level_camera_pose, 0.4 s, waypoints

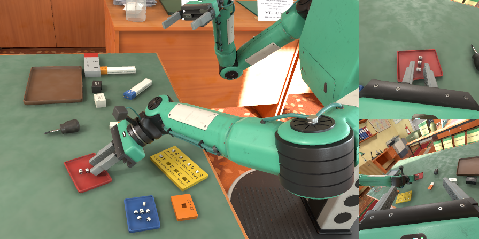R 32 304 928, -62 27 -74, -68 28 68, 110. L -148 546 565, -74 62 -24, -31 0 95, 22. Camera 568, 6 57 82, 100 -10 0
R508576482438527426432528568110 L463636391426562476469500595022

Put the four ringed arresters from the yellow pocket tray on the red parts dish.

L470629394427563472464500593022
